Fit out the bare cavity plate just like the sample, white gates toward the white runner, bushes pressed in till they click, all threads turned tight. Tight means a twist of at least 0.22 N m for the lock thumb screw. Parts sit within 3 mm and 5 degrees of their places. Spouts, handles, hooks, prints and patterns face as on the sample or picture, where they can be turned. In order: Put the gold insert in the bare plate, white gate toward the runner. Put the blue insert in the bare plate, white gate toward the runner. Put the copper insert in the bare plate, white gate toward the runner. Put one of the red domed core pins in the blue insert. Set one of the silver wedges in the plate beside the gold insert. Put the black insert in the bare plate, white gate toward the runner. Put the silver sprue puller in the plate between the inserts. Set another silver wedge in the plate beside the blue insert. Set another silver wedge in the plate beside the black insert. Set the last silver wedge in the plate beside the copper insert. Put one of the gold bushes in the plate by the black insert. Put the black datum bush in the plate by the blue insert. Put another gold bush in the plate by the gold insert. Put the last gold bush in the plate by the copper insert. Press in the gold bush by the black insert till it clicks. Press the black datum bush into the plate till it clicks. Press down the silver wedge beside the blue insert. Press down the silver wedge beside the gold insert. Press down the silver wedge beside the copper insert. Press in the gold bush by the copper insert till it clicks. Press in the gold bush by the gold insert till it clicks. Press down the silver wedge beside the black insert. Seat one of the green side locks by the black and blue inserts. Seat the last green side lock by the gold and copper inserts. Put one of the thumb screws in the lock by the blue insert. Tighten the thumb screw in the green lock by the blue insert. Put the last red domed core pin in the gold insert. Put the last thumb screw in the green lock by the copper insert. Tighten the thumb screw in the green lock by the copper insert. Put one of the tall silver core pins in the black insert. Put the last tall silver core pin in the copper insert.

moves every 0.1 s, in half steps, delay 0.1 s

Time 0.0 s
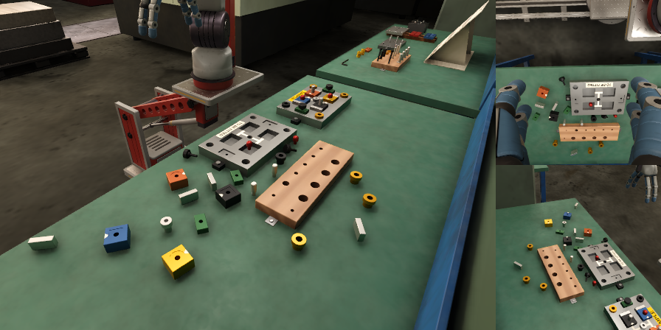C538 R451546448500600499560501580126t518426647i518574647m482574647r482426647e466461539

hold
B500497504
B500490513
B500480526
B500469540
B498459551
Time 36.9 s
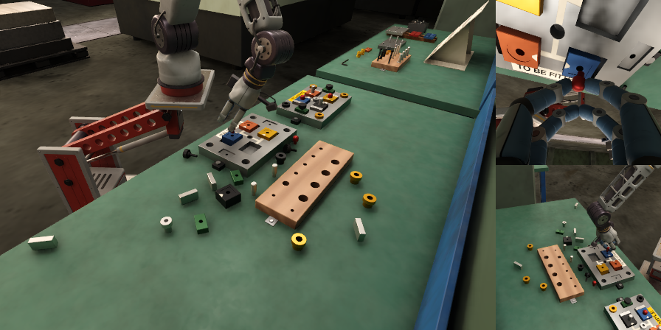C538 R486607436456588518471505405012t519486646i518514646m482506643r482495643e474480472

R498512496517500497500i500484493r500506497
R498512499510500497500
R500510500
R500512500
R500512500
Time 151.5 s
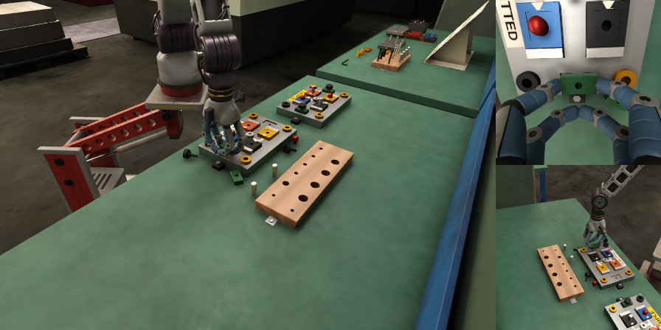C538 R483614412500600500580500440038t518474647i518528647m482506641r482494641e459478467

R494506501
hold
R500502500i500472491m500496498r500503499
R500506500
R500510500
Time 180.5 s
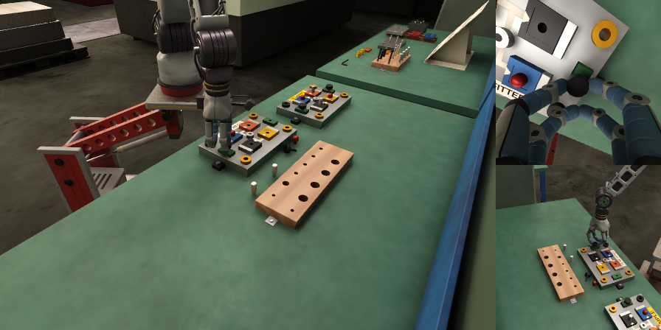C538 R481613417500600500480500402021t518481646i518518646m482506642r482494643e458476470

R512500514500616500500t500513495i500481493m500494497r500506497
R515500511500616500500i500482493
R517500507500616500500t500512496i500483494m500495498r500505498
R519500504500616500500t501511496m500496498r500504498
R519500501500616500500i500484494
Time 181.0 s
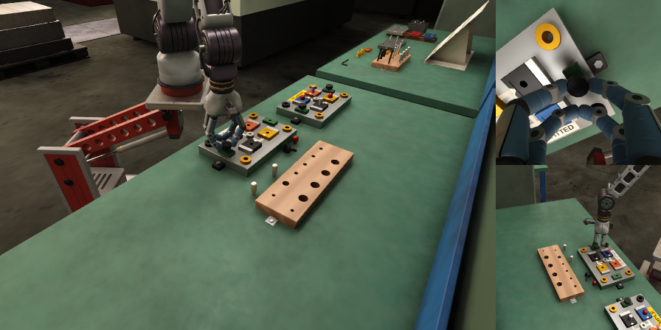C538 R484613420500600500404500471022t518481646i518519647m482506643r482494643e459475472

R518500496502616501500m500497499r500503499
R516500492500616503500t500510497i499485495m500498499
R514500491499608502500
R508500493500568500500t500509497r500503499
R502500497500526500500i500487495m500499500r500501499
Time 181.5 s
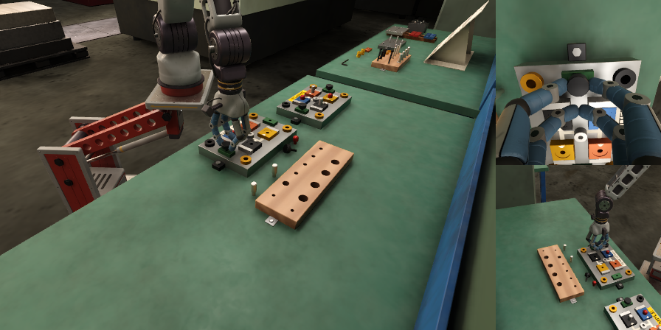C538 R489613419500600500427500569022t519481647i518519647m482507643r482494643e462476471

Rt500508497i500488496m500500501
Rt500507497i500489496m500501500r500499500
R500500500500498500500t500505498i500492497
R499500502500492500500t500502499i500497499
R498500503500480500500t500500501i500500501
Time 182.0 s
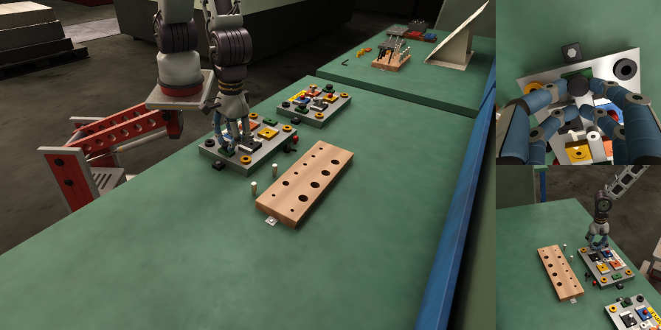C538 R489613419500600500435500576023t518481647i518520647m482508643r482493643e462476471

R494500505500444500500t500499500i500501500
R487500508501408498500m500501500r500499500
R485500507501392498500t500499499i500501499r500498500
R485498504501390498500t500497499i500502499m500503500r500496500
R484500501500390500500t500494500i500506500m500511502r500489502
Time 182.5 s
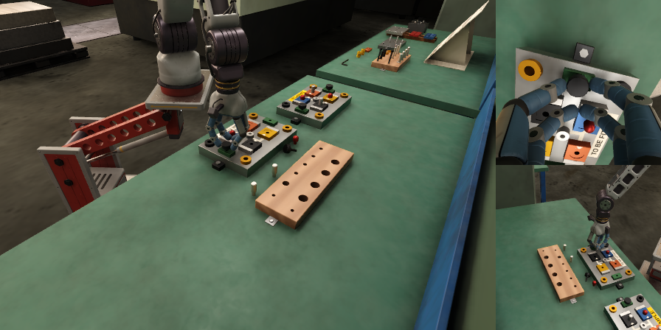C538 R487613420500600500404500527026t518479647i518521647m482509643r482492643e460475472

R482500497500390500500i500506500m500514503r500487503
R483500493501388498500t500498500i500503500m500512502r500488502
R484500491501388498500i500499500m500508502r500492502
R488502489500388500500t500501500i500498500
R492500487500390500500i500499500
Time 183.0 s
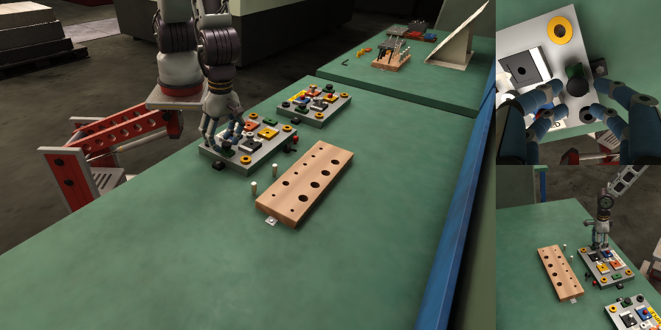C538 R482613419500600500428500431037t518474646i518527647m482523646r482477646e458475471

R495500484501390498500r500499500
R497500483501388498500m500501500r500499500
R501500481500388497500
R505500484498390499500
R508500486500390500500
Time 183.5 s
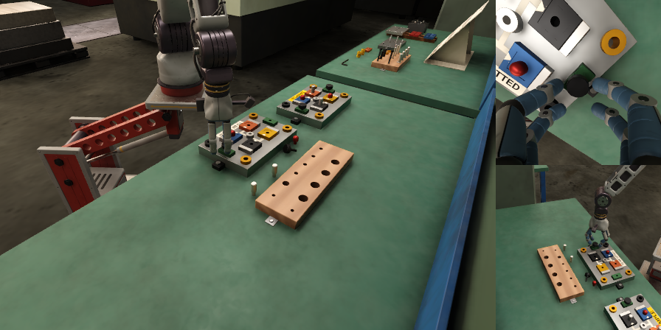C538 R481613414500600500532500405035t518475646i518525647m482525647r482475647e458476469

R512500487500388500500
R514500488501388498500
R515500493501390498500
R515500496500390500500
R516500499498388499500
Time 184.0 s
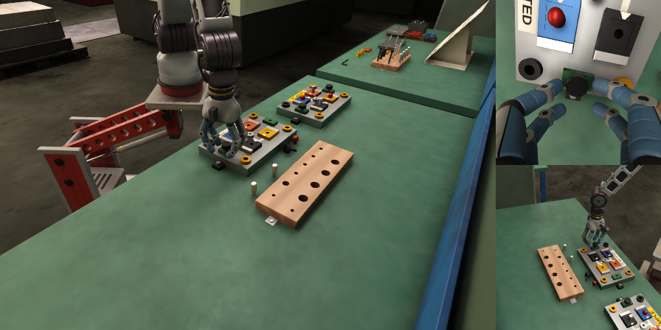C538 R484613412500600500598500479035t518475646i518525647m482525647r482475647e460478467

R516500502501388498500
R516500505500390500500
R516500509500390500500
R513500512501390498500
R509500514501390498500
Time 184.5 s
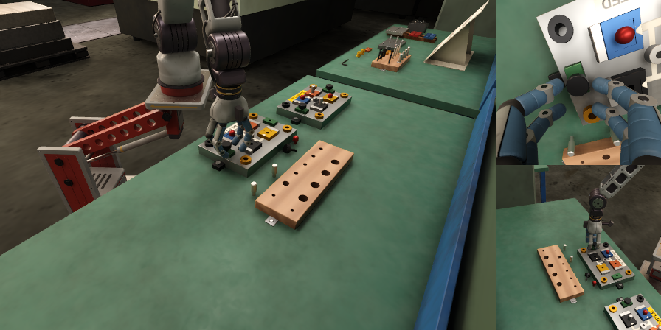C538 R488613413500600500575500566035t518475646i518525647m482525647r482475647e462478468

R505500516498388499500
R503500517498388499500
R501500516501398498500
R499500509500436500500
R498500503500476500500
